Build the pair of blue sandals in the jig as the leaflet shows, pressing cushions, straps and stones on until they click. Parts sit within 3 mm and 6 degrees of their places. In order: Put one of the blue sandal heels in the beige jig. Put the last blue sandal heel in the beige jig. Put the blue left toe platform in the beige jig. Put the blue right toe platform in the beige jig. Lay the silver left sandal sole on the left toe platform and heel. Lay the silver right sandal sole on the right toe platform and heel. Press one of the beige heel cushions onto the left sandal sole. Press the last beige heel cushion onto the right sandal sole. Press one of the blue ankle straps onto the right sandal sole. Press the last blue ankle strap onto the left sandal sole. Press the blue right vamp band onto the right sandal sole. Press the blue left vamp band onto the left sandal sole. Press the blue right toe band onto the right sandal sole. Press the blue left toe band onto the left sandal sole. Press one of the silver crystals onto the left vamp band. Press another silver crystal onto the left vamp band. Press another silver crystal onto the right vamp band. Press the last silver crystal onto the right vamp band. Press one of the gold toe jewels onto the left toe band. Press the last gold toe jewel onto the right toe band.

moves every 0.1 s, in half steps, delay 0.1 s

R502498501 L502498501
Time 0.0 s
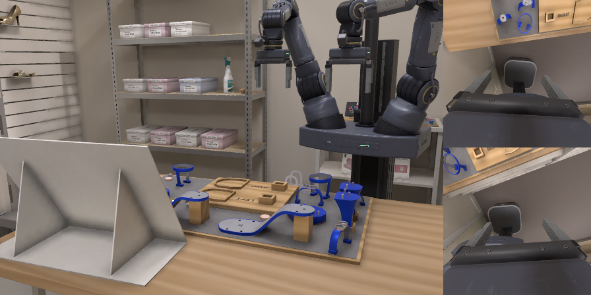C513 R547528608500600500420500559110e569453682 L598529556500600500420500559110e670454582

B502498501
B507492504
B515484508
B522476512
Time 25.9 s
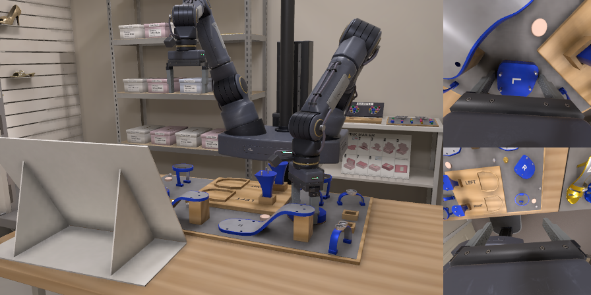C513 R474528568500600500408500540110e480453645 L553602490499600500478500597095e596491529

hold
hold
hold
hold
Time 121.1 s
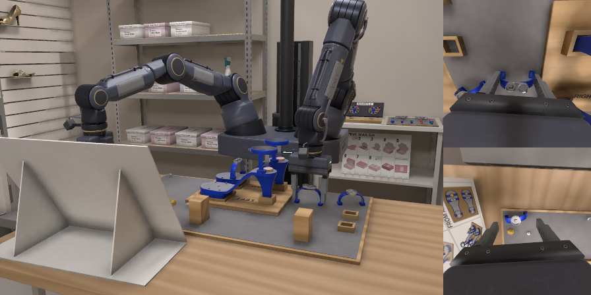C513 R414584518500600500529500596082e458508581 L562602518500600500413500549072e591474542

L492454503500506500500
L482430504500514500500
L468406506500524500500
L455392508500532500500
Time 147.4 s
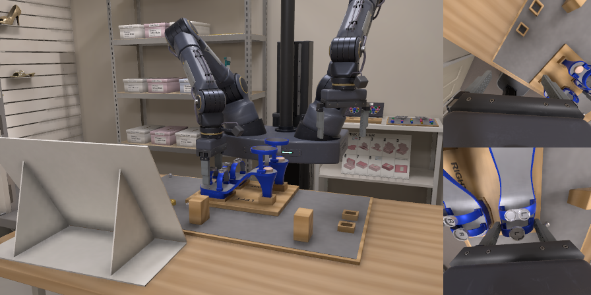C513 R493590531500600500459500409073e470483588 L584556518500600500401500489110e615453575

R502512501
R501508503
R501506503
R499506502
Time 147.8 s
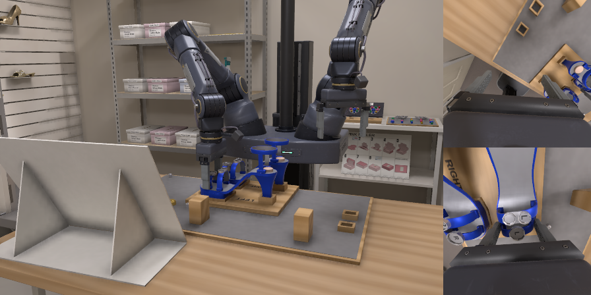C513 R493593531500600500460500409073e470484586 L584556518500600500401500489110e615453575

hold
hold
R499502502
R501500503
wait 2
R501498503500500500514
R501498503500500500507
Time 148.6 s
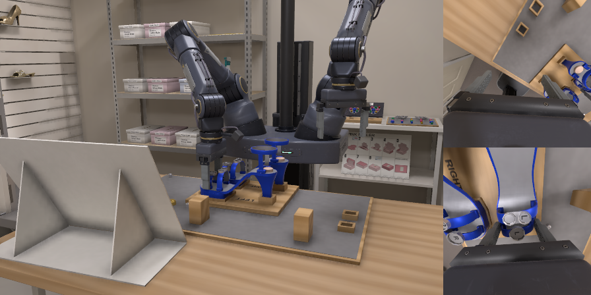C513 R493593531500600500460500409073e470484586 L584556518500600500401500489110e615453575

hold
hold
hold
hold
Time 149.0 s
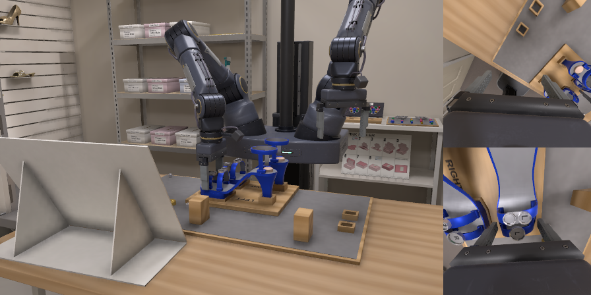C513 R493593531500600500460500409083e470484586 L584556518500600500401500489110e615453575

R499500502
hold
R499494502
R499486502
R502474501
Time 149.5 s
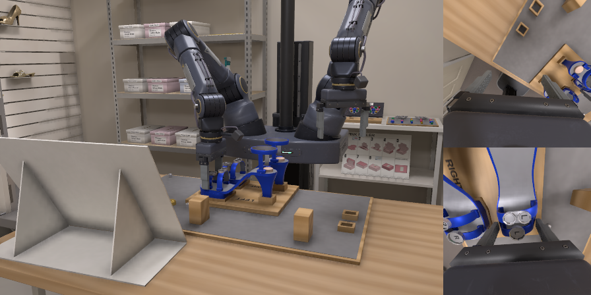C513 R493592531500600500459500409080e470484586 L584556518500600500401500489110e615453575

R502458501
R499442502
R499432502500502500500
R489436499500508500460e493480526
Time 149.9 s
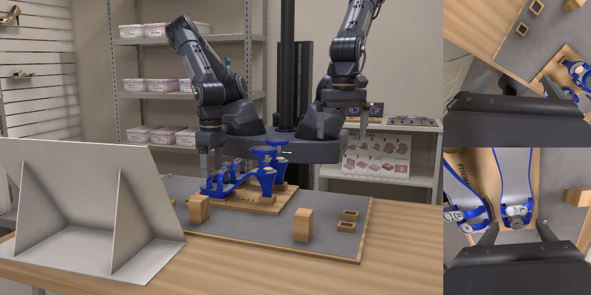C513 R493583531500600500459500409080e470480590 L584556518500600500401500489110e615453575

R472452497500516500460
R446478492500528500460
R420504485500544500500
R399524482500556500460
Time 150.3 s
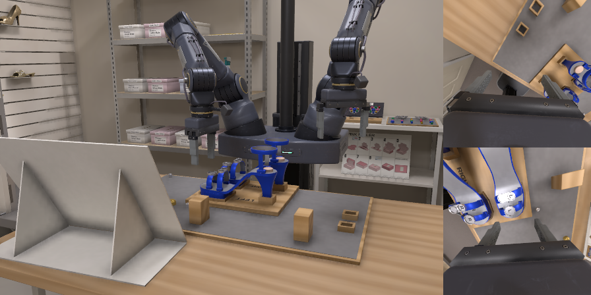C513 R485575529500600500445500416068e468476595 L584556518500600500401500489110e615453575

R384536481500562500464
R382542480498564499500
R379544478497566501500
R383544478499564502500
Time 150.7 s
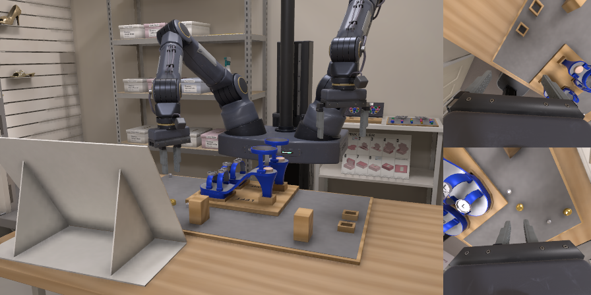C513 R461583525501600500414501450024e463483593 L584556518500600500401500489110e615453575

R393544481499560502500
R413542486500548500500
R438538490500534500500
R465528493499520502500
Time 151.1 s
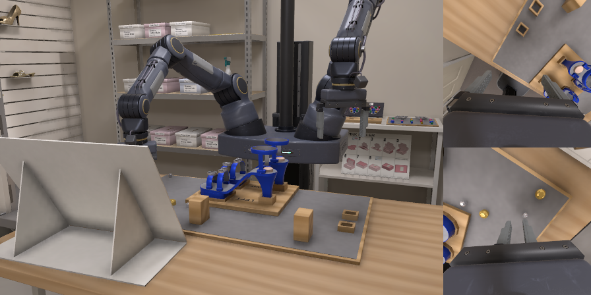C513 R440592521501600501401501487024e457495588 L583556518500600500401500489110e615453575

R486520497499510502500
R497508501
R501502503
hold
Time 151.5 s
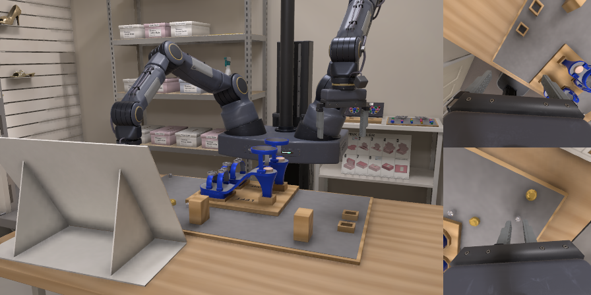C513 R436596520500600500400500494024e456500586 L584556518500600500401500489110e615453575

hold
R500506500
R500514500
R499522502
R499526502
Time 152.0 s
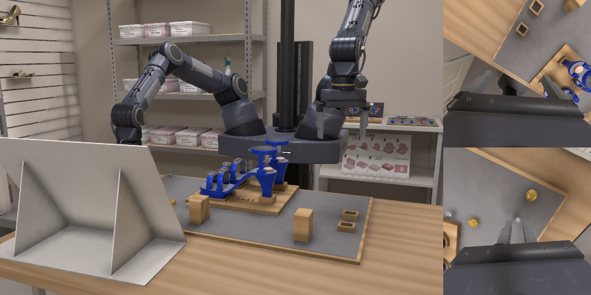C513 R436598520500600500400500494024e456501586 L584556518500600500401500489110e615453575

R499524502
R500514500
R500504500497500501500
hold
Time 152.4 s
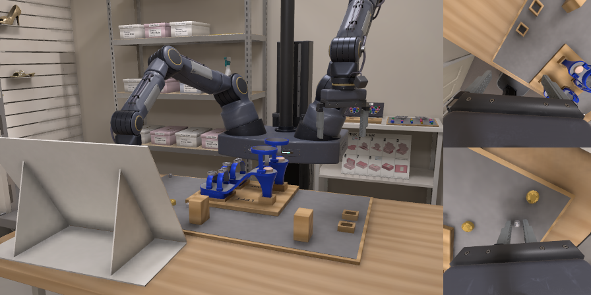C513 R436602520500600500400500494024e456504585 L584556518500600500401500489110e615453575

R501498503
R501498503500500500483
hold
hold
hold
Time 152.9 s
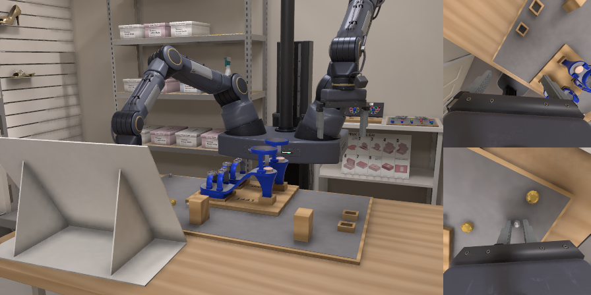C513 R436603520500600499400500494024e456504585 L584556518500600500401500489110e615453575

hold
R502498501
hold
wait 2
R501492503
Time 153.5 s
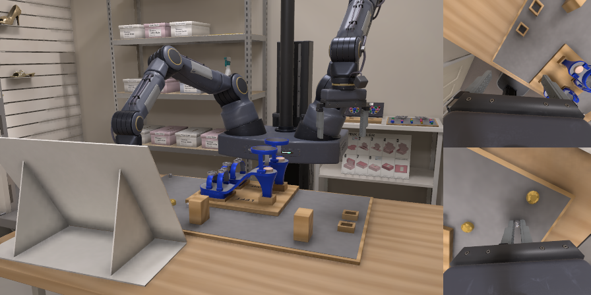C513 R436603520500600500400500494013e456504585 L584556518500600500401500489110e615453575

R504482502
R516468504500502500500
R534458504500506500500
R558450505500512500500
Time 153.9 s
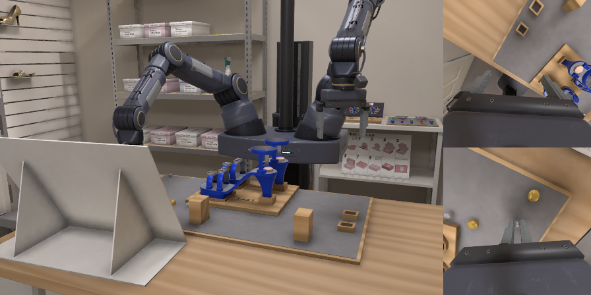C513 R438598520500600499400500495013e456501586 L583556518500600500401500489110e615453575

R581446508500518500500
R602446508500522500500
R610452510501522498500e544446507
R616452511501524498500e546450506
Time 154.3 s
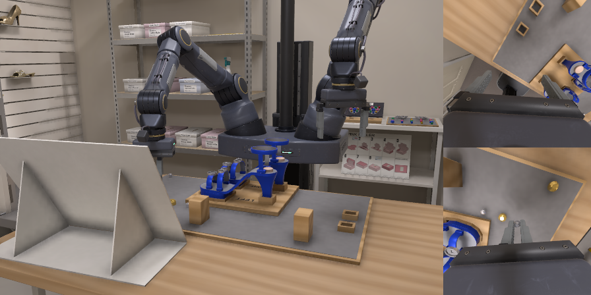C513 R456587521499600499400499509013e464488588 L584556518500600500401500489110e615453575

R618450511500524500500e552452504
R614450510500524500500
R614452510501524498500
R605460509501522498500
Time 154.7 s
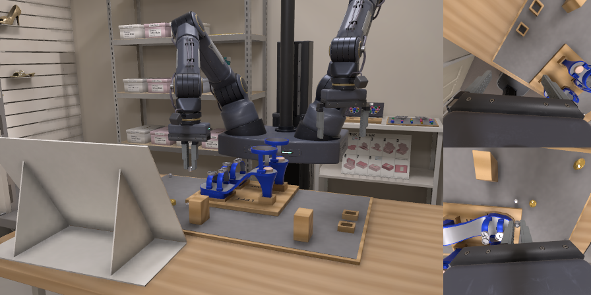C513 R481577523499600499404499527013e475477589 L584556518500600500401500489110e615453575

R592470509500520500500
R568484508500516500500
R545498505500510500500
R521508504
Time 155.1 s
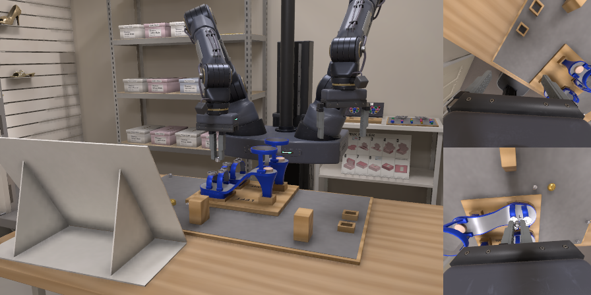C513 R499572524499600499408499539013e485471590 L584556518500600500401500489110e615453575

R507510504
hold
hold
hold
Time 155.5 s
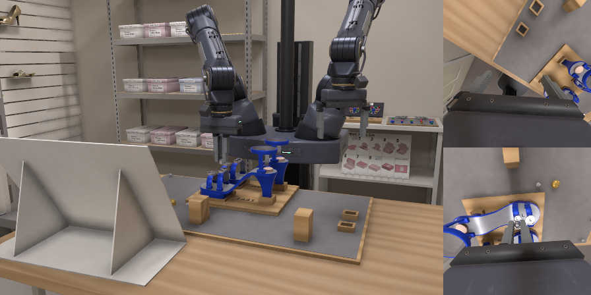C513 R500574524499600500408499540013e486472589 L584556518500600500401500489110e615453575

R499502502
R499508502
R499514502
R499518502
R499518502501502498500
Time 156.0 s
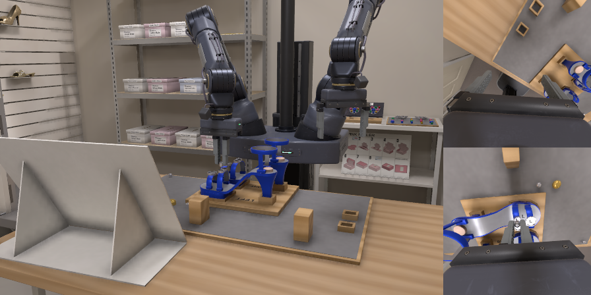C513 R500576524499600500408500540013e486472588 L584556518500600500401500489110e615453575

R499514502
R499510502
R501508503
R501506503
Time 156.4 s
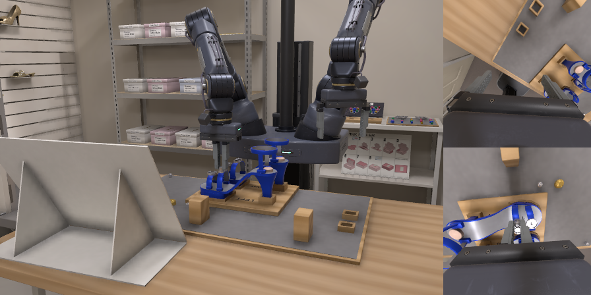C513 R500579524500600500409500541013e486474586 L584556518500600500401500489110e615453575

hold
hold
hold
R501502503
R501498503
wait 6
R501498503500500500514
R501498503500500500508
hold
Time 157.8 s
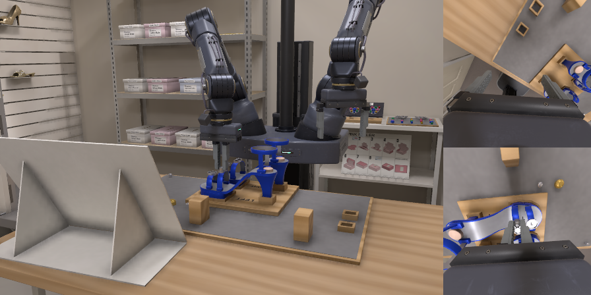C513 R500579524500600500409500541013e486474586 L584556518500600500401500489110e615453575

hold
hold
hold
R499496502
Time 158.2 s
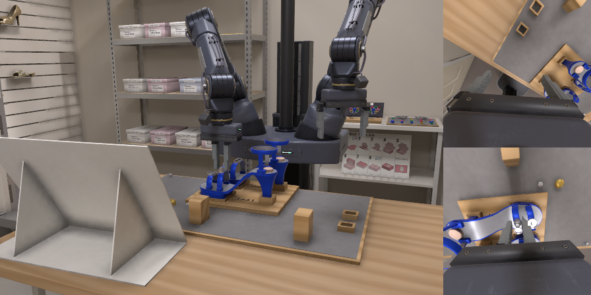C513 R501579524500600500409500541021e486474586 L584556518500600500401500489110e615453575

R501488503
R499476502
R495464502
R482466495500500500504
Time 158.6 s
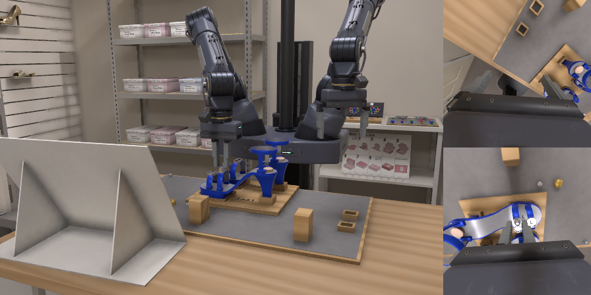C513 R500577524500600500409500541021e486473587 L584556518500600500401500489110e615453575

R467480490500502500500
R447510481
R432544474500504500500
R429568472
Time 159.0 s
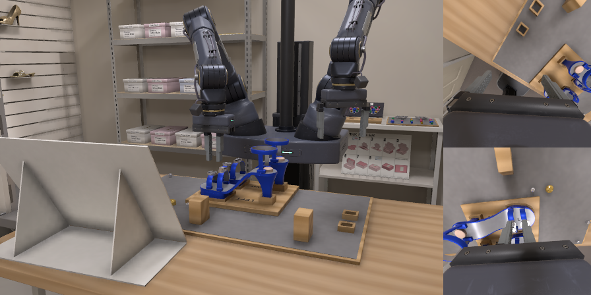C513 R494573522500600500409500541021e484473588 L584556518500600500401500489110e615453575

R434580475500504500500
R448576482
R463564488497502501500
R479542493
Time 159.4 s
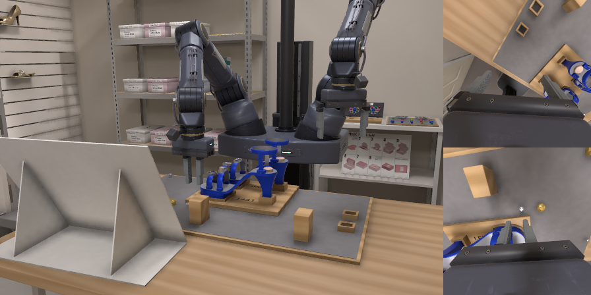C513 R480589516500600501410500544025e478485580 L584556518500600500401500489110e615453575

R492522498
R499512502500500500500
hold
R499498502
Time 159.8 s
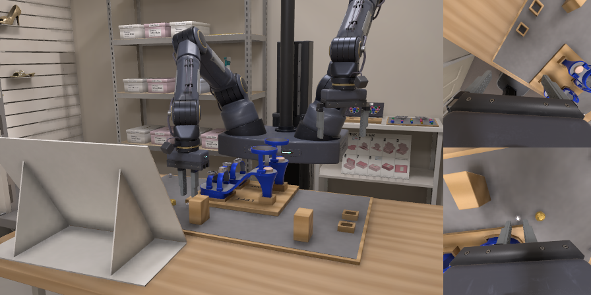C513 R477596515500600500410500544025e477490578 L584556518500600500401500489110e615453575

hold
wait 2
R499506502
R497512501
R496522500
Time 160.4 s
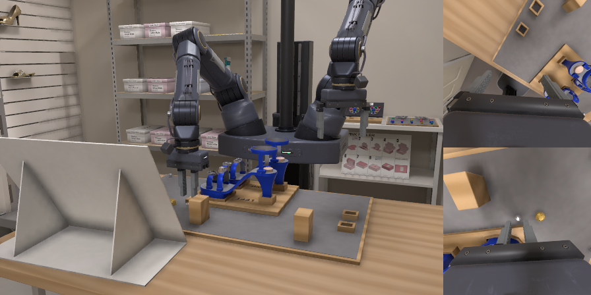C513 R477596515500600500410500544025e477490578 L584556518500600500401500489110e615453575

R496530500
R499526502
R499514502
hold
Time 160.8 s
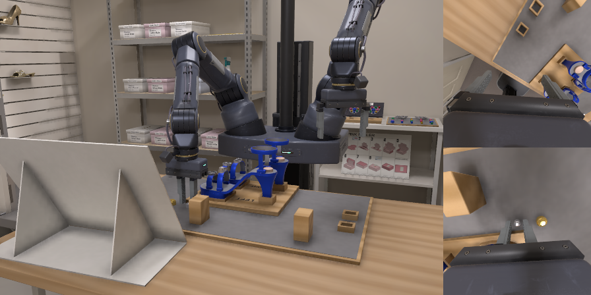C513 R476602515500600500410500544025e476494576 L584556518500600500401500489110e615453575

hold
R501498503500500500482
hold
hold
hold
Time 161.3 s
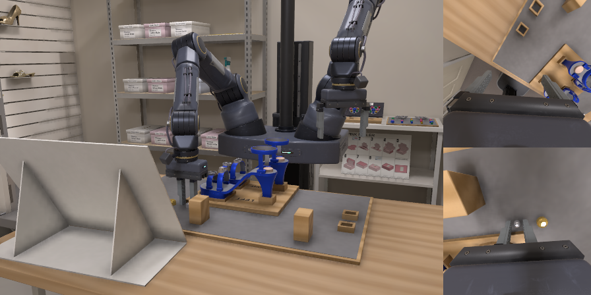C513 R476603515500600500410500544025e476494576 L584556518500600500401500489110e615453575

hold
hold
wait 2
R501492503
R503482504
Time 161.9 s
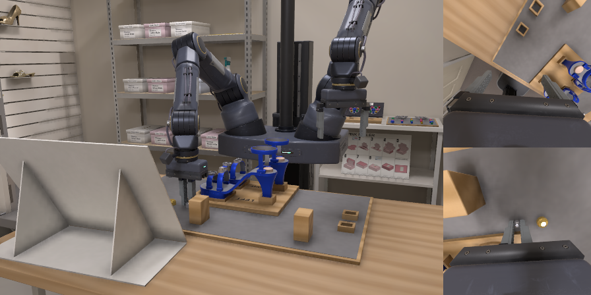C513 R476602515500600500410500544013e476494576 L584556518500600500401500489110e615453575

R510464507
R520448513
R536428521500498500500
R552416529e515440537
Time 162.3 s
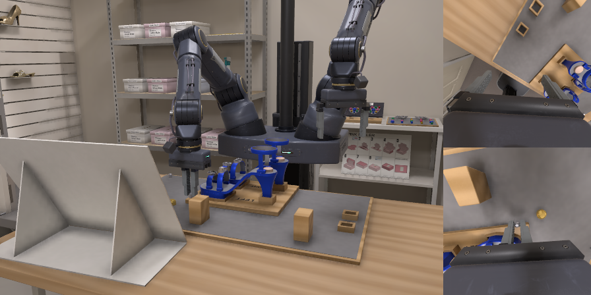C513 R479594517500600500410500544013e477489578 L584556518500600500401500489110e615453575

R565410536500498500500e520436544
R571416541500496500500
R570434543
R566452538503496499500
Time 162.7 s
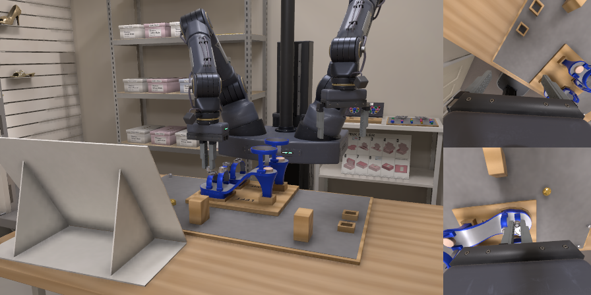C513 R493576524500600499409500542013e482475588 L584556518500600500401500489110e615453575

R551476531
R535496520500498500500
R517508511
R506508505
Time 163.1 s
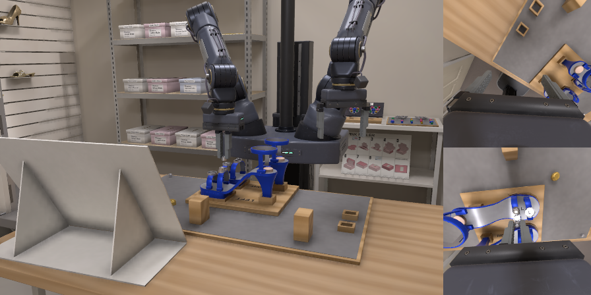C513 R503572529499600500409500540013e486469592 L584556518500600500401500489110e615453575

hold
hold
R499500502
hold
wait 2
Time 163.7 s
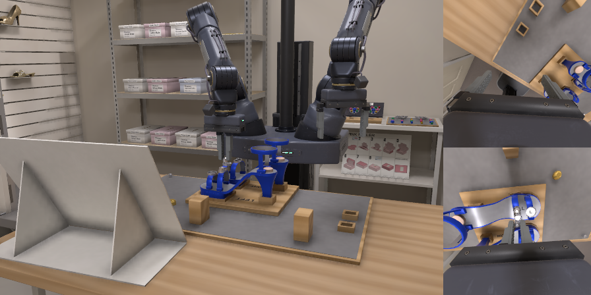C513 R503574530500600500409500540013e487469592 L584556518500600500401500489110e615453575

R499498502
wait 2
R497504501
R497508501
R497514501
R497518501500498500500
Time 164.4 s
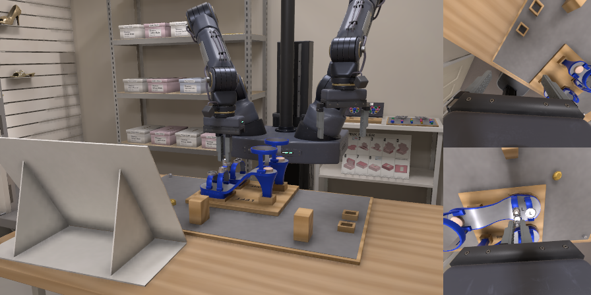C513 R503575529500600500409500541013e487470591 L584556518500600500401500489110e615453575

R497518501
R499514502
R499510502
R499508502
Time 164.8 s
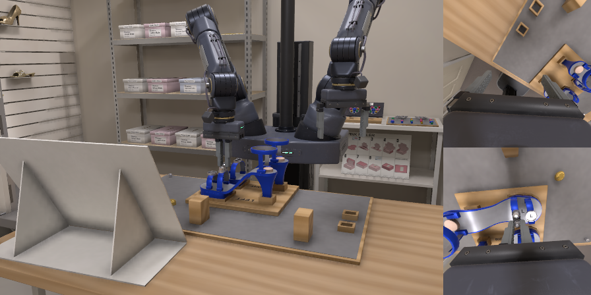C513 R502579529500600500408500540013e486471589 L584556518500600500401500489110e615453575

R499506502
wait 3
R499502502
R499500502
hold
hold
R499500502500500500514
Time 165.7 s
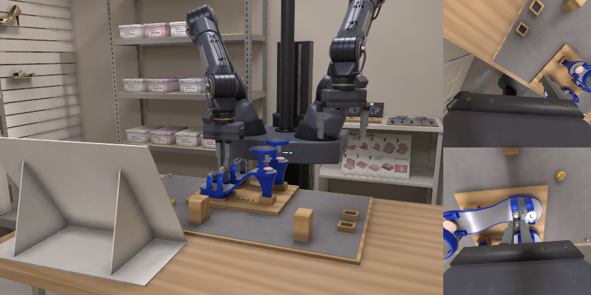C513 R502579529500600500408500540013e486472589 L584556518500600500401500489110e615453575

R499500502500500500508
hold
hold
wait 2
R501494503
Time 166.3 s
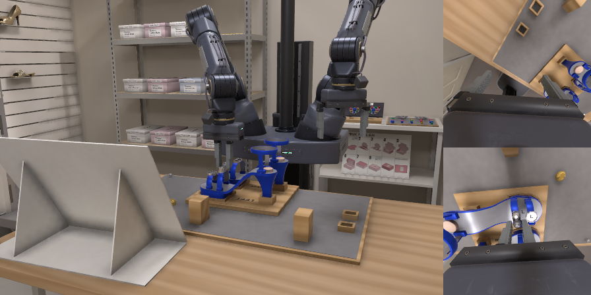C513 R502579529500600500408500540021e486472589 L584556518500600500401500489110e615453575

R501486503
R498474504
R495460504
R485458512500500500504
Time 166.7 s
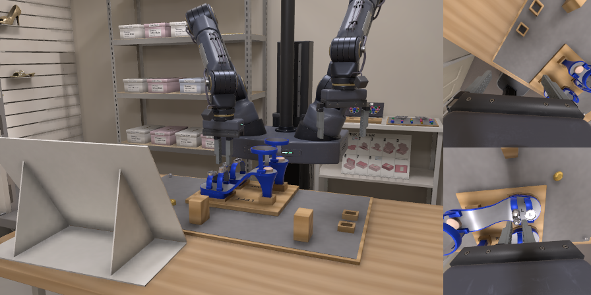C513 R502575529500600500408500540021e486471590 L584556518500600500401500489110e615453575

R467468524
R443490540500502500500
R420512555
R404528563500504500500
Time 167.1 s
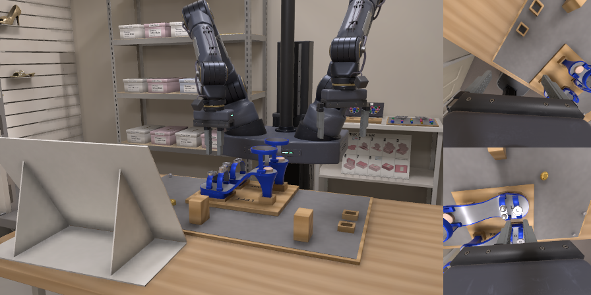C513 R493571535500600500409500540025e483467597 L584556518500600500401500489110e615453575

R398536567
R396540570500502500500
R399540569500502500500
R399540569
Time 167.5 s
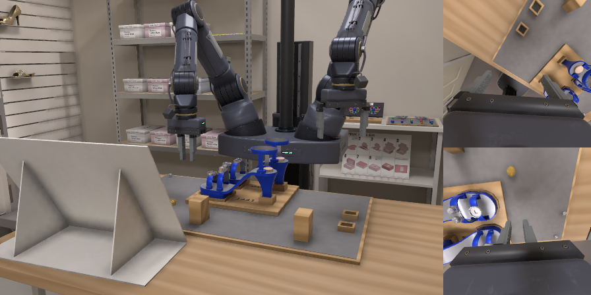C513 R472579549500600500409500542025e473466605 L584556518500600500401500489110e615453575

R398540571500502500500
R402540567500504500500
R410540561
R424540551
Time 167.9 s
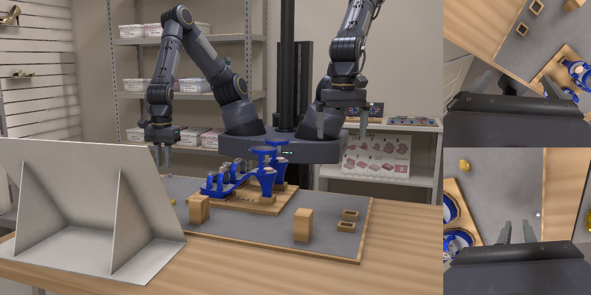C513 R451588564500600500410500544025e464468612 L584556518500600500401500489110e615453575

R447538538
R471528521
R488518510
R498510504499502502500
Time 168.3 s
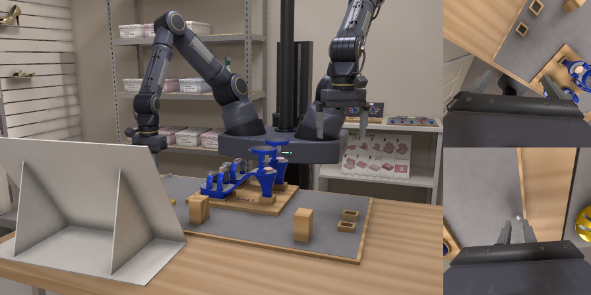C513 R441595570500600500410500544025e457473614 L583556518500600500401500489110e615453575

hold
R503498499
hold
hold
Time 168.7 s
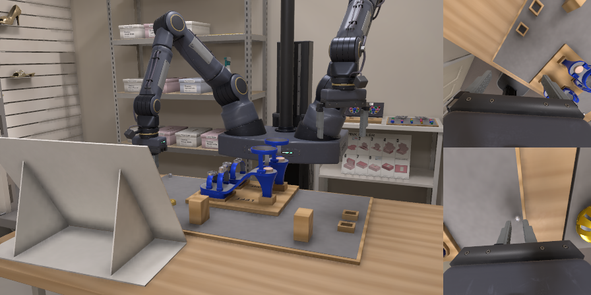C513 R441596570500600500411500545025e457473613 L583556518500600500401500489110e615453575

hold
R499506502
R497514501
R497522501
R499528502500498500500
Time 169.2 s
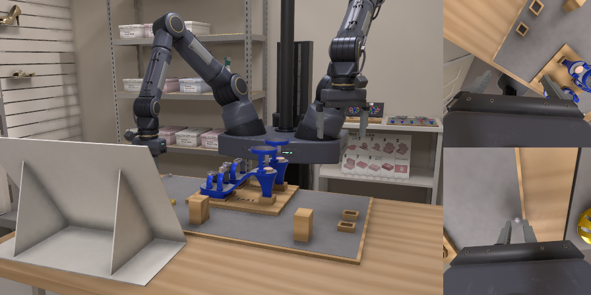C513 R440598570500600500411500545025e457474612 L583556518500600500401500489110e615453575

R501524503
R500514500
hold
hold
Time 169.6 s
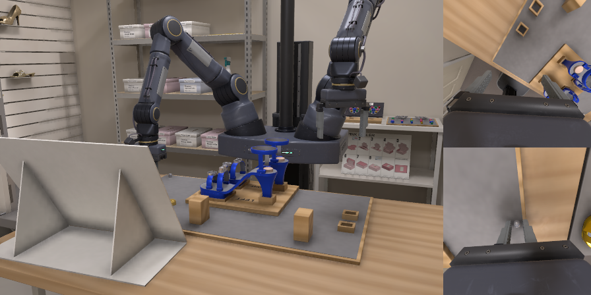C513 R440603570500600500410500544025e455477609 L583556518500600500401500489110e615453575

R501498503500500500483
hold
hold
hold
hold
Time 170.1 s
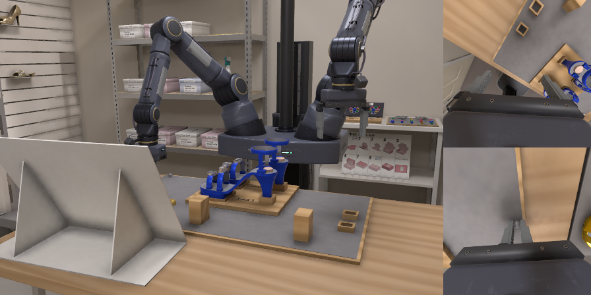C513 R440603570500600500410500544013e455478609 L583556518500600500401500489110e615453575

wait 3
R502492501
R504484500
R516472499
R533462497
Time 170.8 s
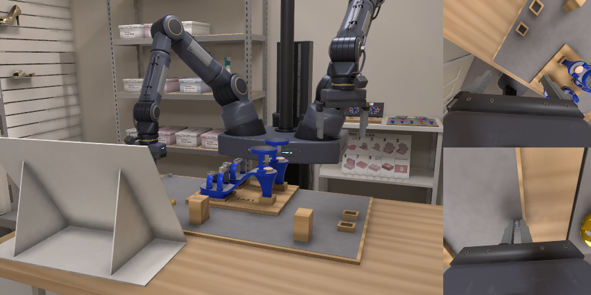C513 R441600570500600500410500544013e455477610 L583556518500600500401500489110e615453575

R556456491e528468512
R581452488
R598454485500498500500
R610456483
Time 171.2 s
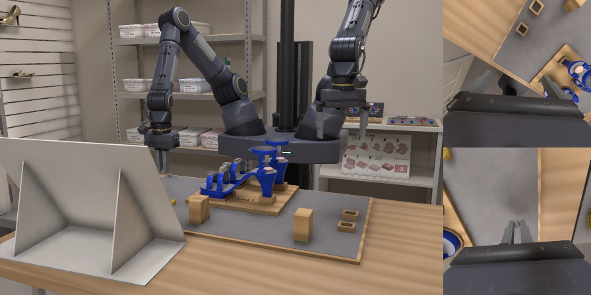C513 R454591568500600500410500544013e462470612 L583556518500600500401500489110e615453575

R614458480501498498500
R613460482501498498500
R615458483
R612460484500498500500
